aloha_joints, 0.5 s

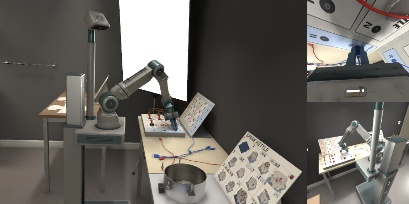R joints -17 50 26 101 -69 59 142, 551 204 60, 32 -46 -83, 82 57 0, 11. Torso joints 559. Base. Camera 170 -1601 683, 11 97 -23, 99 -9 7
[-0.297, 0.872, 0.452, 1.769, -1.201, 1.035, 2.482, 0.10, 0.559, 0.000, 0.000, 0.000]

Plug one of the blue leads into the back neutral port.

[-0.297, 0.871, 0.452, 1.769, -1.200, 1.036, 2.481, 0.24, 0.559, 0.000, 0.000, 0.000]
